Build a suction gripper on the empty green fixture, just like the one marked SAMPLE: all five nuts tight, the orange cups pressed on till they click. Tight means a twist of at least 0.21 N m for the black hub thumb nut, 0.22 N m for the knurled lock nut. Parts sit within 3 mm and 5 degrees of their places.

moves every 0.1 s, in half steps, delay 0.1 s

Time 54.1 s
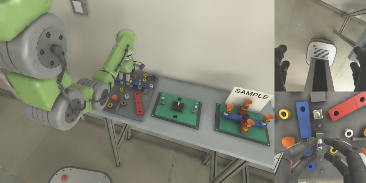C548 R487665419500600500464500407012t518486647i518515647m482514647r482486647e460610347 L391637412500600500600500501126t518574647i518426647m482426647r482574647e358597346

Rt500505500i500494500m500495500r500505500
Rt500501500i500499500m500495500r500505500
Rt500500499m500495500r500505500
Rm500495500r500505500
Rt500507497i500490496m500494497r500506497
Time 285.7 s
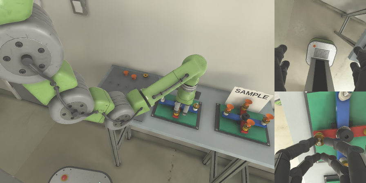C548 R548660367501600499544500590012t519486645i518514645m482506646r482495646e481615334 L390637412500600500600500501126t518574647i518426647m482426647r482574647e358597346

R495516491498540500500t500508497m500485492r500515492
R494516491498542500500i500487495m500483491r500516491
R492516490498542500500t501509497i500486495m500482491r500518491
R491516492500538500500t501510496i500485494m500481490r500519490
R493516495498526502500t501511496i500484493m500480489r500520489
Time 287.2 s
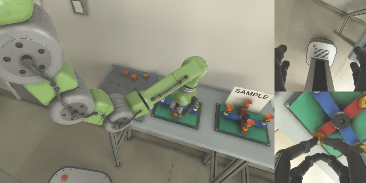C548 R547660364500600499584500554011t517486645i518514645m482505646r482495646e480616333 L391637412500600500600500501126t518574647i518426647m482426647r482574647e358597346

Rt501520491
R494510499500496500500t501514494i500479490m500479487r500521487
R494504499500492500500t501503499i500494498m500499497r500501497
R496498501498490502500t501494502i500505502m500513501r500487501
R496492501498490502500t501496502i500503502m500512501r500488501
R494478501t502490502i500510502m500515502r500485502
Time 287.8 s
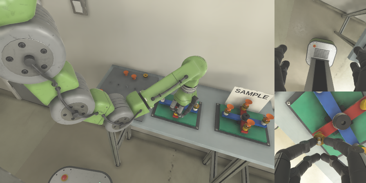C548 R547659365499600499581501558014t517485645i518515645m482510645r482490645e480616332 L391637412500600500600500501126t518574647i518426647m482426647r482574647e358597346

R488464500500496498500t501489501i500511501m500513501r500487501
R466456508500490498500t501492500i500508500
R440460518500484500500
R418480528500478502500
R403502534500474502500
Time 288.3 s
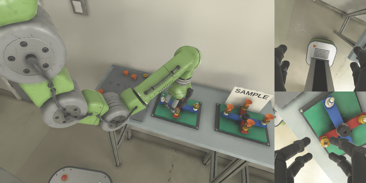C548 R539651368501600499575500566036t519474647i518525647m482526647r482475647e477615333 L391637412500600500600500501126t518574647i518426647m482426647r482574647e358597346

R396516537500472502500
R396520535500472500500
R396522535500472500500
R396524535500472502500
R398524535500472502500
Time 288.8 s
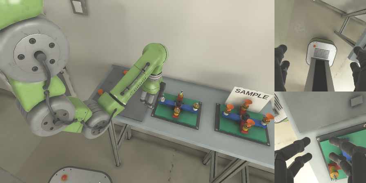C548 R513655377502600499557500582036t519474647i518526647m482526647r482474647e461619328 L391637412500600500600500501126t518574647i518426647m482426647r482574647e358597346

R398522535500472502500
R405520532502474502500
R416518528502478502500
R437514521502484502500
R457508515502488502500
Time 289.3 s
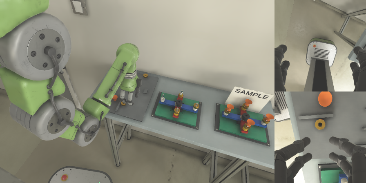C548 R488661386501600499536501593036t519474647i518526647m482526647r482474647e452622323 L391637412500600500600500501126t518574647i518426647m482426647r482574647e358597346

R477504506
Re497472493
R500500498500500500500
hold
hold
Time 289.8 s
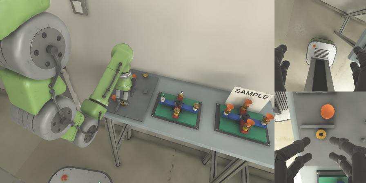C548 R486661387501600499533501594036t519474647i518526647m482526647r482474647e451622322 L391637412500600500600500501126t518574647i518426647m482426647r482574647e358597346

hold
R498498498
R498508500
R500524500
R502538502
R502546500
R500544500t500505500i500495500m500495500r500506500
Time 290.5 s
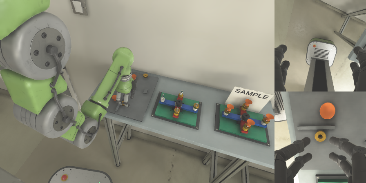C548 R486667388501600499533501594036t519474647i518526647m482526647r482474647e451623322 L391637412500600500600500501126t518574647i518426647m482426647r482574647e358597346

R498532498
R498518498t500505500i500495500m500495500
R498506498t500505500i500495500m500495500r500506500
Rt500505500i500495500m500495500r500506500
Rt499500500i500498500m500495500r500506500
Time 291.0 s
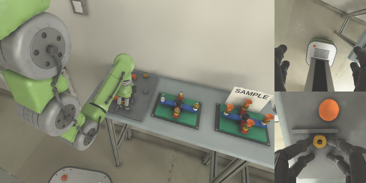C548 R486673388501600499533501594024t519480647i518520647m482520647r482481647e451624321 L391637412500600500600500501126t518574647i518426647m482426647r482574647e358597346

Rt500499500i500500499m500495500r500506500
Rm500495500r500506500
R498498498m500495500r500506500
R498494498m500494500r500506500
R498490498m500494500r500506500
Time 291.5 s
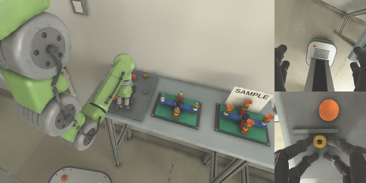C548 R486673388501600499533501594026t519479647i518521646m482512647r482491647e451624321 L391637412500600500600500501126t518574647i518426647m482426647r482574647e358597346

R500486498i500500501m500494500r500505500
R500486498m500494500
Rt500506498i500494498m500494497r500506496
Rt500511497i500487496m500488494r500513494
Rt500502500i500498500m500497499r500502499
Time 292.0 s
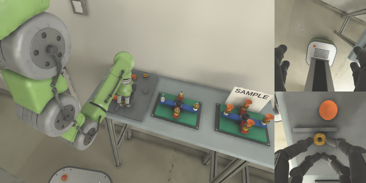C548 R486671387501600499533501594015t519484645i518515645m482507647r482495646e451624321 L391637412500600500600500501126t518574647i518426647m482426647r482574647e358597346

Rt500502501i500498501
Rt500499501i500501501m500497499r500503499
Rt500502500i500496499m500493497r500507497
R498500498t500498500i500500499m500499498r500501498
Rt500492500i500507500m500511499r500489499
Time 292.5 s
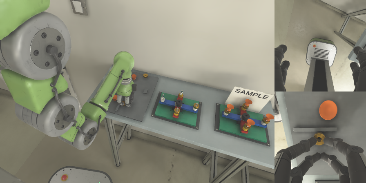C548 R486671388501600499533501594011t519486646i518514646m482507647r482494647e451624321 L391637412500600500600500501126t518574647i518426647m482426647r482574647e358597346

Rt500488501i500512501m500518500r500481500
Rt500489501m500518500r500481500
hold
Rt500498500m500505500
Rr500498500
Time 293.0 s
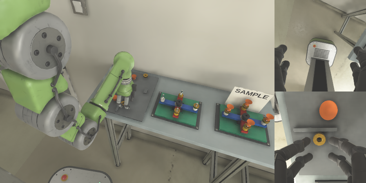C548 R486671387501600499533501594035t519474647i518525646m482525646r482475646e451624321 L391637412500600500600500501126t518574647i518426647m482426647r482574647e358597346

Ri500501500
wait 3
R498504498
R498510498t500503500i500497500m500498500r500502500
R498512498t500505500i500495500m500495500r500504500
R498510498
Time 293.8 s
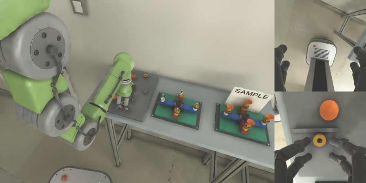C548 R486672387501600499533501594033t519475647i518525646m482525646r482475646e451624321 L391637412500600500600500501126t518574647i518426647m482426647r482574647e358597346

Rt500505500i500495500m500495500r500504500
Rt500505500i500495500m500495500r500504500
Rt500505500i500495500m500495500r500504500
Rt500499500i500501500m500495500r500504500
Ri500500499m500495500r500504500
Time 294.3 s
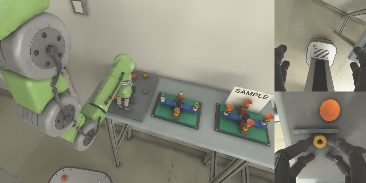C548 R486673387501600499533501594024t519480647i518520647m482517646r482481646e450624320 L391637412500600500600500501126t518574647i518426647m482426647r482574647e358597346

Rm500495500r500504500
Rm500495500r500504500
Rm500495500r500504500
Rt500501500i500501500m500495500r500504500
Rm500495500r500504500
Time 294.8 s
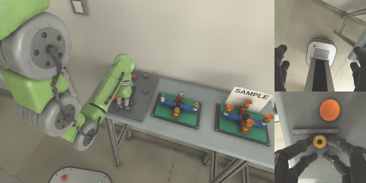C548 R486673387501600499533501594026t519479647i518521646m482511647r482486646e450624320 L391637412500600500600500501126t518574647i518426647m482426647r482574647e358597346

R498496498m500495500r500504500
R498492498m500496500r500504500
R500488498m500497500r500504500
R500486500r500504500
R498488500r500505500
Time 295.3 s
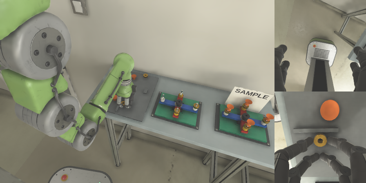C548 R486672387501600499533501594026t519480647i518522646m482506647r482491647e450624320 L391637412500600500600500501126t518574647i518426647m482426647r482574647e358597346

Rt500504499i500496499m500495498r500504498
Rt500508497i500490497m500488494r500510495
Rt500505500i500496501m500498500r500503500
Rt500503501i500498501m500499500r500503500
Rt500502502i500499502
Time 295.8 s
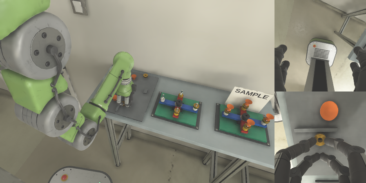C548 R486671387501600499533501594013t519486646i518515645m482506647r482492647e451624321 L391637412500600500600500501126t518574647i518426647m482426647r482574647e358597346

R500502498t500504501i500497501
Rt500505500i500496500
Rt500506499i500495500
Rt500507499i500494500
Rt500505498i500494498m500492497r500507497
Rt500510496i500488495m500486494r500513494
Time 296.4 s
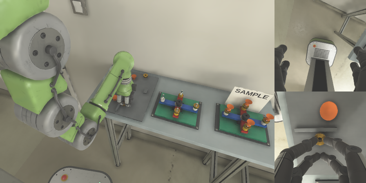C548 R486670387500600499533500594010t519488648i518514648m482506648r482493647e451624321 L391637412500600500600500501126t518574647i518426647m482426647r482574647e358597346

Rt500507496i500490495m500489494r500510495
Rt500499498i500499498m500502498r500498498
Rt500489499i500508499m500516499r500485499
Rt500486500i500512500m500521500r500481500
Rt500485501i500514501
Ri500508500
Rt500498500i500502500
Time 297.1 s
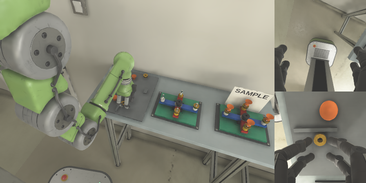C548 R486671387501600499533501594033t519475647i518524647m482522647r482478646e451624321 L391637412500600500600500501126t518574647i518426647m482426647r482574647e358597346

Rt500501500m500501500
hold
hold
hold
R500504498
R500510498
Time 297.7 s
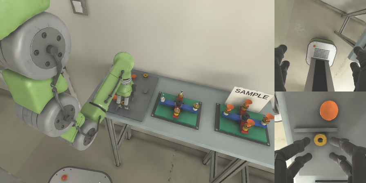C548 R486671387501600499533501594036t519474647i518526646m482526647r482474647e451624321 L391637412500600500600500501126t518574647i518426647m482426647r482574647e358597346

R500512500
R500508500
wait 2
R498500498
Rt500505500i500495500m500495500r500505500
hold
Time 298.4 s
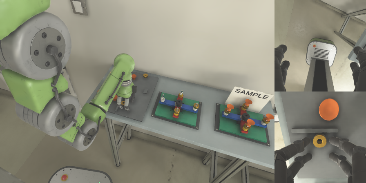C548 R486673387501600499533501594036t519474647i518526646m482526647r482474647e451624321 L391637412500600500600500501126t518574647i518426647m482426647r482574647e358597346

Rt500505500i500495500m500495500r500505500
Rt500505500i500495500m500495500r500505500
Rt500505500i500495500m500495500r500505500
Rt500501500i500495500m500495500r500505500
Ri500500499m500495500r500505500
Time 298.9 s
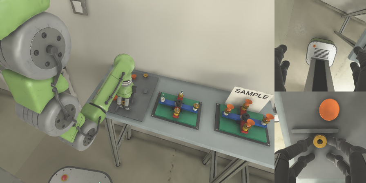C548 R486673387501600499533501594024t519480647i518520647m482519647r482481647e451624321 L391637412500600500600500501126t518574647i518426647m482426647r482574647e358597346

Rm500495500r500505500
Ri500501500m500495500r500505500
Rm500494500r500505500
Rm500494500r500505500
Rm500494500r500505500
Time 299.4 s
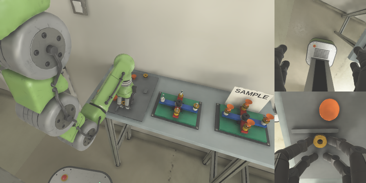C548 R486673387501600499533501594025t519480647i518521647m482511647r482489647e451624321 L391637412500600500600500501126t518574647i518426647m482426647r482574647e358597346

Rm500494500r500505500
Rt500504499i500495499m500496498r500504498
Rt500511496i500485495m500487493r500513493
Rt500518493i500476490m500479487r500521488
Rt500519492i500473488m500476486r500523486
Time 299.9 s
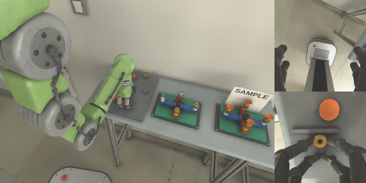C548 R486673387501600499533501594022t519481647i518520647m482506646r482494646e451624321 L391637412500600500600500501126t518574647i518426647m482426647r482574647e358597346

Rr500523487
hold
hold
R500496498
R500494498
R498492498
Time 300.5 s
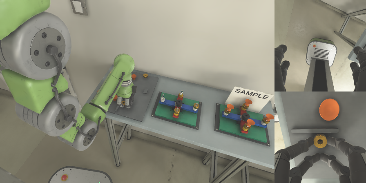C548 R486673387501600499533501594020t519482646i518519646m482505645r482494645e451624321 L391637412500600500600500501126t518574647i518426647m482426647r482574647e358597346

R498490500
R498486500
R500486500
R500490498
hold
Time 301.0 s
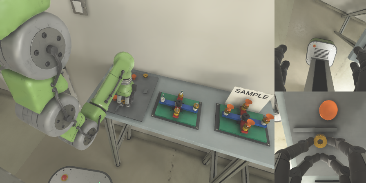C548 R486671388501600499533501594020t519482646i518519646m482505645r482494645e451624321 L391637412500600500600500501126t518574647i518426647m482426647r482574647e358597346

R498498498
hold
R498496498
R500482498
R504462499
R522440502500498500500
